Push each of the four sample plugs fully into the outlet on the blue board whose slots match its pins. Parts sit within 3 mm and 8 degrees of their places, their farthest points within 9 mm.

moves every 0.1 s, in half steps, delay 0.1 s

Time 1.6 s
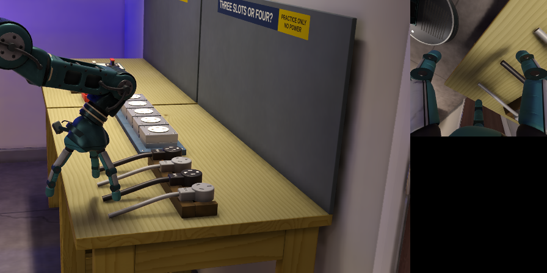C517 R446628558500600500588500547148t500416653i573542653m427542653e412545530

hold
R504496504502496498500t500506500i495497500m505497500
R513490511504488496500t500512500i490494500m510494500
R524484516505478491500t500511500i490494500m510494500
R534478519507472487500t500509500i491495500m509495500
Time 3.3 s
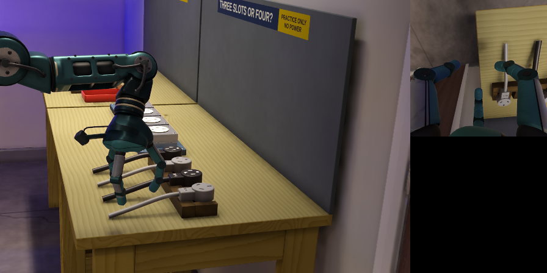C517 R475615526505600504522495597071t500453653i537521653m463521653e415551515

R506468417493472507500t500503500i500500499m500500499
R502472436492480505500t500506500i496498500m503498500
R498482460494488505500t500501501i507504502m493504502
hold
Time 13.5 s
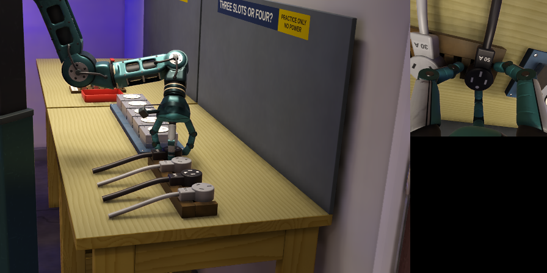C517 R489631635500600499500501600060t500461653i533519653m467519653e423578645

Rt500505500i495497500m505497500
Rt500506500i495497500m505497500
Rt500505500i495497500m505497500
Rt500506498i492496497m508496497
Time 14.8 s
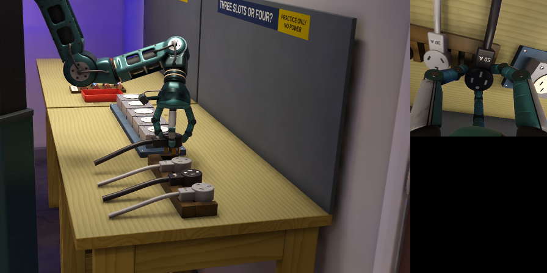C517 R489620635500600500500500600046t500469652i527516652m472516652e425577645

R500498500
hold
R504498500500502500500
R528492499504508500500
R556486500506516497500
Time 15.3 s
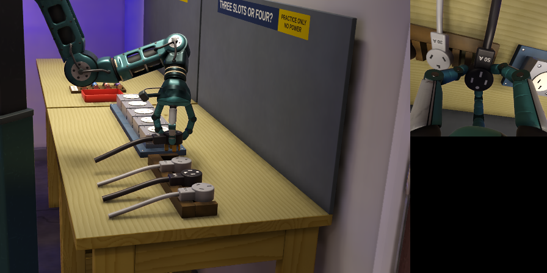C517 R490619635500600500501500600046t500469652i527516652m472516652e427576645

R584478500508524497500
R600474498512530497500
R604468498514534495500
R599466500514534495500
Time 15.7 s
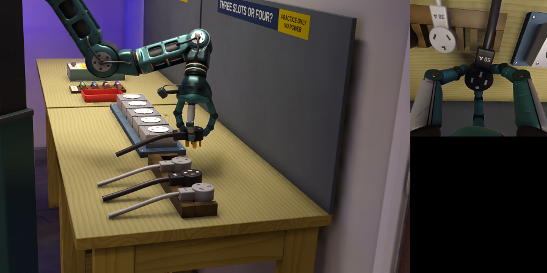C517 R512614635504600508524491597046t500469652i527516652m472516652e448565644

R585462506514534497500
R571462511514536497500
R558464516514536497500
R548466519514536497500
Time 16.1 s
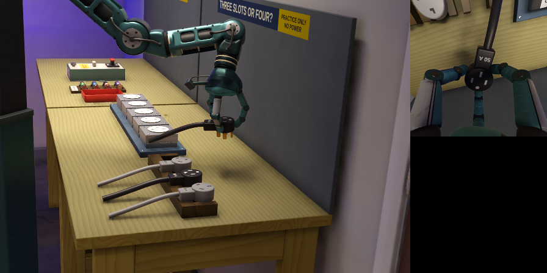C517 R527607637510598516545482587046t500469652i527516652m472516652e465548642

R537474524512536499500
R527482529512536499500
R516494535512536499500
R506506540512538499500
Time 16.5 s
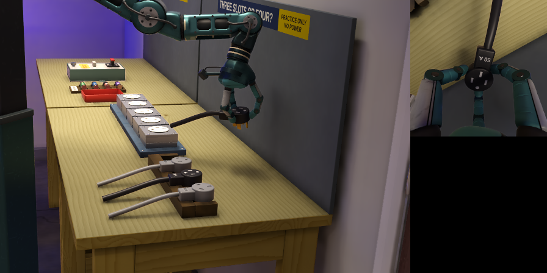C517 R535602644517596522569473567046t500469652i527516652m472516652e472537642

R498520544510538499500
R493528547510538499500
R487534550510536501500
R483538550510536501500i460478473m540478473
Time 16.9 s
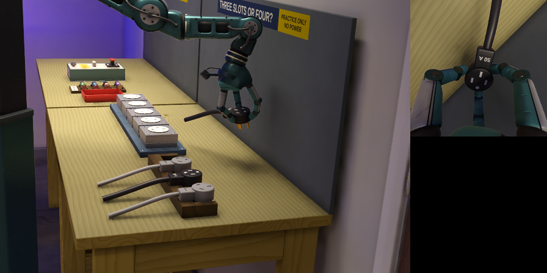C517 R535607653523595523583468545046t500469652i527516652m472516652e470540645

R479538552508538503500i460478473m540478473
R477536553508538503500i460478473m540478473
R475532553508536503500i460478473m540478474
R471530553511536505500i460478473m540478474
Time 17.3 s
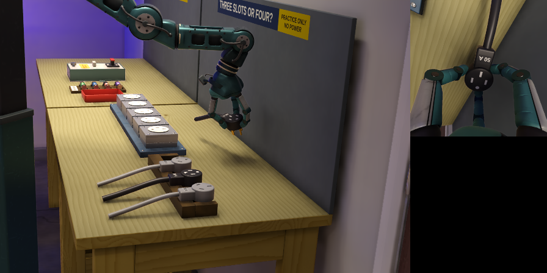C517 R530616664528594521593468518046t500469652i527516652m472516652e465547649

R469524549511536507500i460478473m540478474
R467520548511536507500i460478473m540478474
R462514546509538507500i460478473m540478474
R456510547509538505500i460478473m540478474
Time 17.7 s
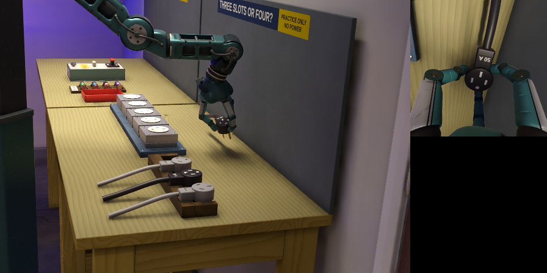C517 R523621675529594519595472489046t500469652i527516652m472516652e457556652

R452504543511536505500i460479473m540478474
R448498539511536507500i459479473m540478474
R445492534509538507500i459479473m540478474
R443486530509536507500i459479473m540478474
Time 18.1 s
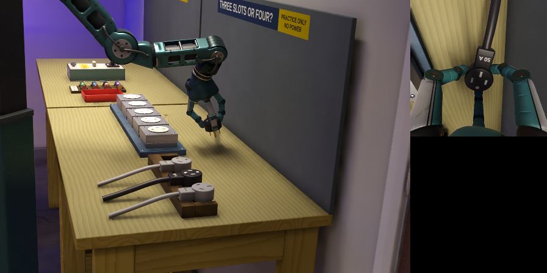C517 R511621686530594516588479458046t500469652i527516652m472516652e445566653

R442480522509536507500i459479473m541478474
R441474516509536509500i459479473m541478474
R443470510509536509500i459479473m541478474
R446468503507536511500i459479473m541479474
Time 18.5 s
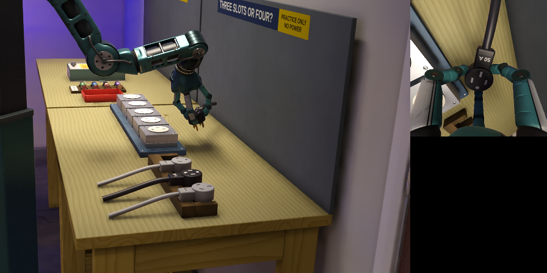C517 R500617689529595514576486437046t500469652i527516652m472516652e433573652

R449468497505536514500i459479473m541479474
R453468491505536514500i459479473m541479474
R456474486505536514500i459479473m541479474
R462480484503536514500i459479473m541479474
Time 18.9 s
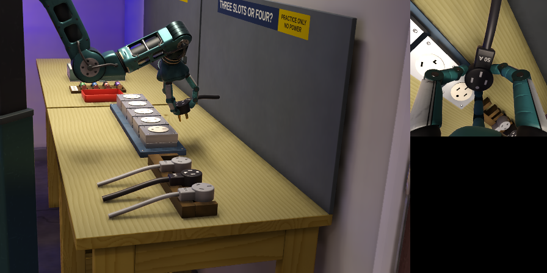C517 R487610688522597510554496416046t500469652i527516652m472516652e425577650

R468488481502536516500i459479473m541479474
R472494477500536516500i459479473m541479474
R475502474499536514500i459479473m541479474
R477508474499534514500i459479473m541479474
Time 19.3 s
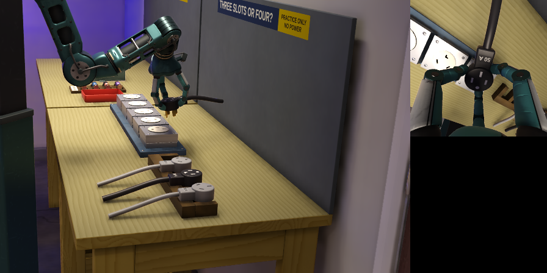C517 R481609683513599505529501404046t500469652i527516652m472516652e420579648

R479510472497534514500i459479473m541479474
R479512472497534514500i459479473m541479474
R484512478497528510500i459479473m541479474
R486510483497522508500i459479473m541479474
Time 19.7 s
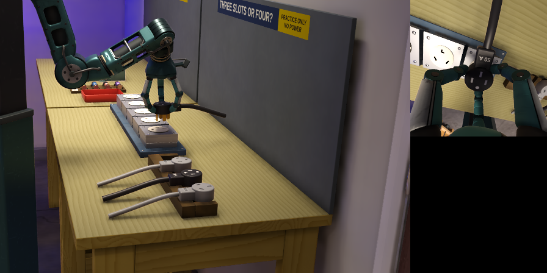C517 R476611677504600502507502400046t500469652i527516652m473516652e416580646

Ri459479473m541479474
R498500498i459479473m541479474
Ri459479473m541479474
Ri459479473m541479474
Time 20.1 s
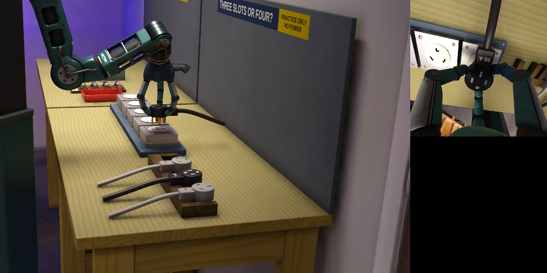C517 R475612676501600501500501400046t500469652i527516652m473516652e415580645

Ri459479473m541479474
R500500500i459479473m541479474
R500512500i459479473m541479474
R502522500500502498500i459479473m541479474
R502520500i459479473m541479474
R500514500i459480473m541479474
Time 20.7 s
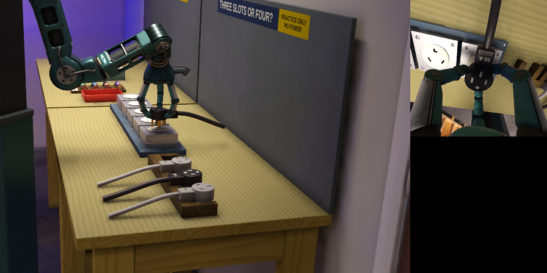C517 R475616676502600501500501400046t500469652i527516652m473516652e414581645

R500512500i459480473m541479474
R500512500i459480473m541479474
R500508500i459480473m541479474
Ri459480473m541479474
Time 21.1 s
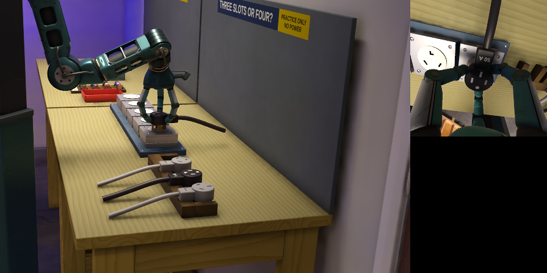C517 R475618676502600501500501400046t500469652i527516652m473516652e413581645

Ri459480473m541479474
Ri459480473m541479474
Ri459480473m541480474
R500506500i459480473m541480474
R500514500i459480473m541480474
R498520500i459480473m541480474
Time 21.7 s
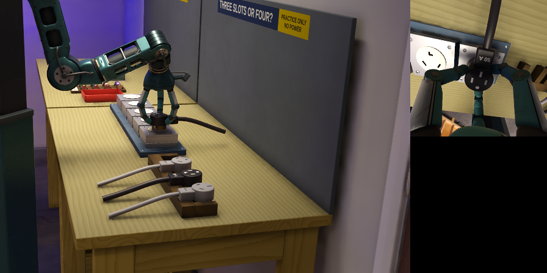C517 R476619676502600501500501400046t500469652i527516652m472516652e412581645

R500524500i459480473m541480474
R500526500i459480473m541480474
R500530498i459480473m541480474
R500522500i459480473m541480474
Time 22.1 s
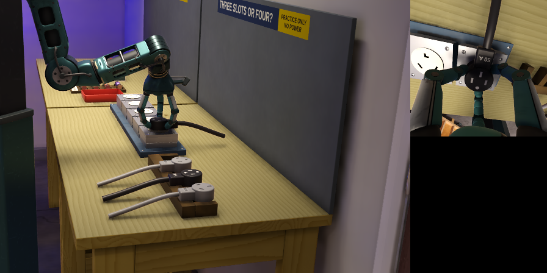C517 R475623676502600501500501400046t500470652i527516652m472516651e412581645

hold
R500508500
R500496500
R500494500
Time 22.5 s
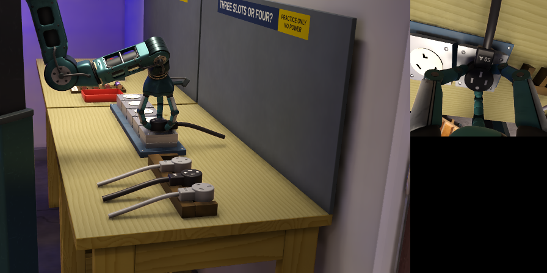C517 R475623676502600501500501400046t500469652i527516652m473516651e412581645

hold
hold
R500498498500500500500t500517493i478487490m522487490
Rt500501500i499500500m500500501
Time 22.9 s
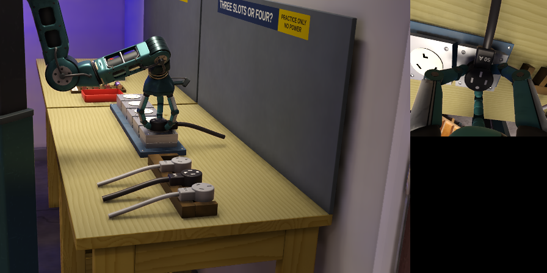C517 R475623676502600501500501400046t500469652i527516652m473516652e412581645

Rt500499500i501500500m499500500
R500496500t500499500i501501500m499501500
R500490500t500499499m499500499
R500480500t500498500i501501500m499501500
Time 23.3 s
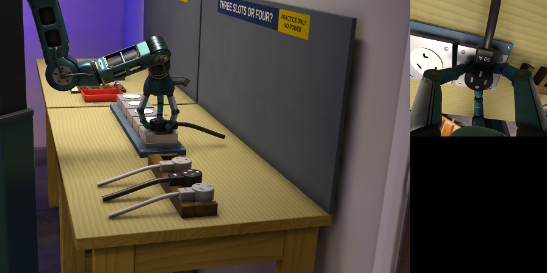C517 R475622676502600500500501400052t500466652i530517652m470517652e412581645

R500468500t500491500i507504500m493504500
R500460498t500486500i512507500m489507500
R504466483500508500500t500487500i512507500m489507500
R511478467500518502500
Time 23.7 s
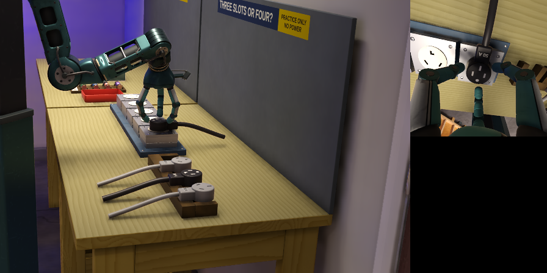C517 R476614675502600501497501400074t500454652i539523653m461523652e414581645

R520486442500526502500
R528488419500530500500
R531494406500530500500
R531502404500528502500
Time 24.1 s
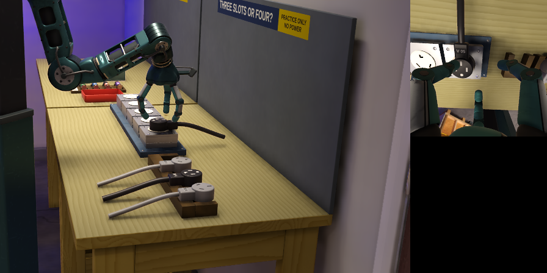C517 R481612658501600501476501403081t500451652i543525652m458525652e416580641

R531510406498526502500
R533514406498524500500
R533518406498524500500
R533518406498524500500
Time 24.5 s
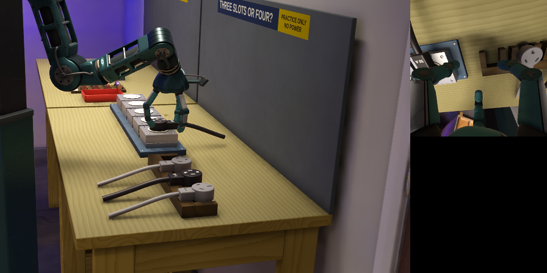C517 R488614640500600501460501408082t500451652i543525652m457525652e420579636

R531520406498524500500
R529520411498522500500
R525516425498518500500
R518512444498514500500
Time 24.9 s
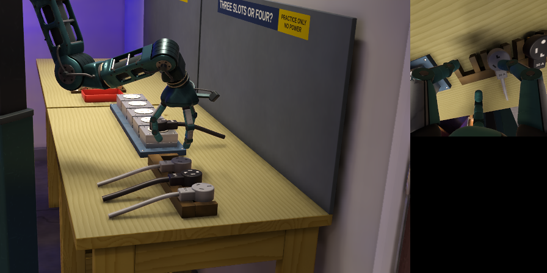C517 R495619619499600501444500417082t500451652i543525652m457525652e426576629

R509506471
hold
hold
hold
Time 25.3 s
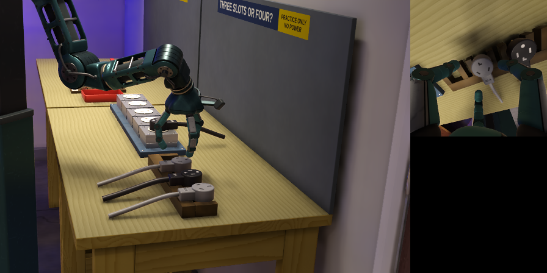C517 R496620615500600500441500419082t500451652i543525652m457525652e427575627

hold
hold
R502520500
R502540502500500498500
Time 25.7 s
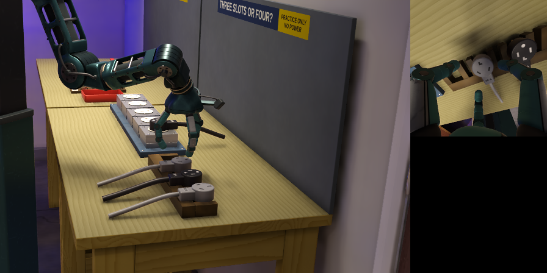C517 R496621615500600500441500419082t500451652i543525652m457525652e427576627

R502546502
R500542502
R500530500
R500518500
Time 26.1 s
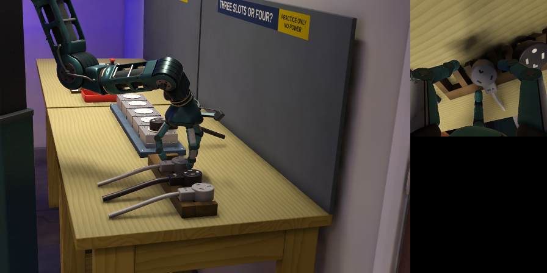C517 R496630615500600500441500419082t500451652i543525652m457525652e426576628

R500508500
hold
hold
hold
Rt500505500i496497500m504498500
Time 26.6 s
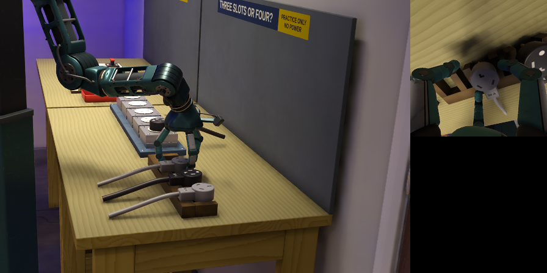C517 R496631615500600500441500419082t500451652i543525652m457525652e426576628

hold
Rt500505500m504498500
Rt500504500i496497500m504498500
Rt500504500i496497500m504498500
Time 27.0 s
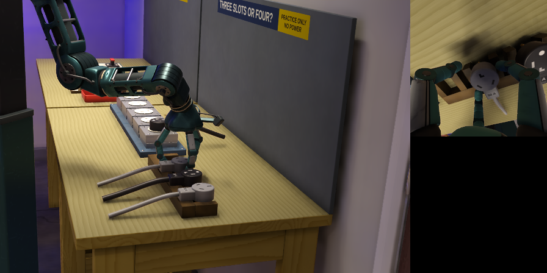C517 R496631615500600500441500419070t500457652i538522653m462522652e426576628

Rt500504500i496497500m504498500
Rt500504500i496497500m504498500
Rt500504500i495497500m504498500
Rt500504500i499500500m504498500
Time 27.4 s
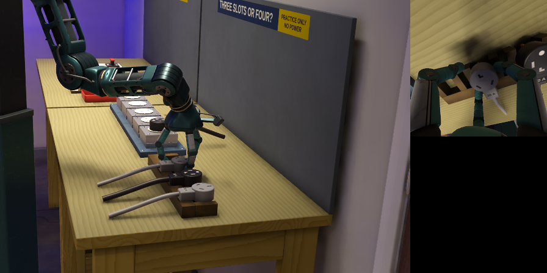C517 R497631615501600500441500419062t500461652i535520653m466520652e426576628

Rt500504500m504498500
Rt500504500m504498500
Rt500504500m504498500
Rt500504500m504498500
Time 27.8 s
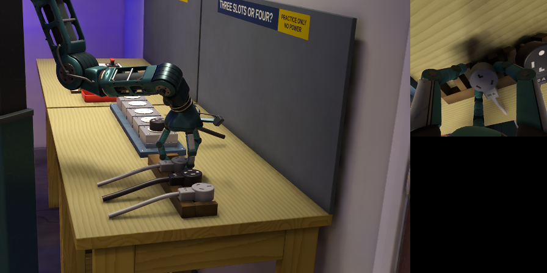C517 R496631615500600500441500419056t500466652i535520653m469518653e426576628

Rt500504501m504497500
Rt500504501m505497500
Rt500505500m505497500
Rt500506500m505497500
